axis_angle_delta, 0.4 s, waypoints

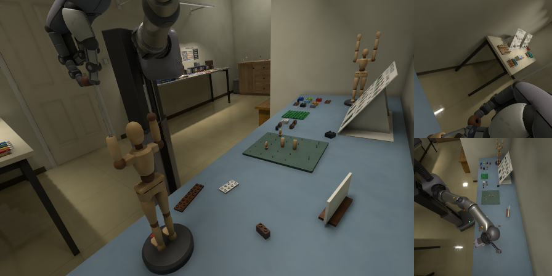R 205 -670 1131, 0 -5 -100, -99 17 0, 5, tips 13 26 105, 13 51 106, 5 37 56, -8 35 49. Base. Camera 432 -922 1143, -22 89 -40, 98 19 -12

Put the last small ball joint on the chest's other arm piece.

position: 0.3 0.1 -0.6; rotation: -0.08 -0.98 0.19 0.3; gripper: 0.0; thumb: 0.1 0.7 -0.2; index: 0.1 -0.7 -0.3; middle: 0.0 0.0 0.1; ring: 0.0 0.0 0.0
base: 0.0 0.0 0.0
